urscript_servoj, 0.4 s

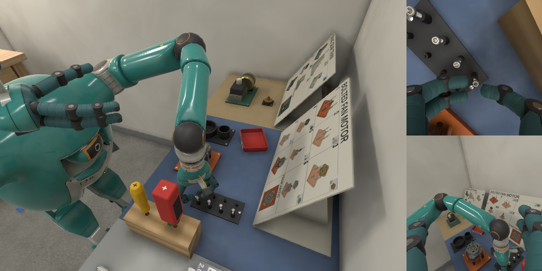R joints 91 77 -1 142 84 -55 144, 386 -55 1213, 53 84 -9, 83 -54 -16, 126, tips 0 -75 146, 12 74 147, -12 74 147. L joints 136 45 -103 95 -70 70 -59, 507 26 833, -1 0 -100, -66 -75 0, 15, tips 0 17 129, 12 -16 131, -12 -15 131. Torso joints 349. Base. Camera 697 -286 1387, -33 68 -66, 92 39 -6
servoj([1.5884, 1.3509, -0.0175, 2.4814, 1.4579, -0.9545, 2.5185]) # right
rq_move(0) # right
set_thumb([0.000, -0.075, 0.146]) # right
set_index([0.012, 0.074, 0.147]) # right
set_middle([-0.012, 0.074, 0.147]) # right
servoj([2.3769, 0.7809, -1.7895, 1.6585, -1.2193, 1.2282, -1.0330]) # left
rq_move(224) # left
set_thumb([0.000, 0.017, 0.129]) # left
set_index([0.012, -0.016, 0.131]) # left
set_middle([-0.012, -0.015, 0.131]) # left
set_torso([0.349])
set_base([0.000, 0.000, 0.0000])

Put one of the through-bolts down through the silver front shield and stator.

servoj([2.3761, 0.7782, -1.7883, 1.6550, -1.2194, 1.2287, -1.0330]) # left
rq_move(244) # left
set_thumb([0.000, 0.011, 0.129]) # left
set_index([0.012, -0.011, 0.131]) # left
set_middle([-0.012, -0.010, 0.131]) # left
set_base([0.000, 0.000, -0.0001])
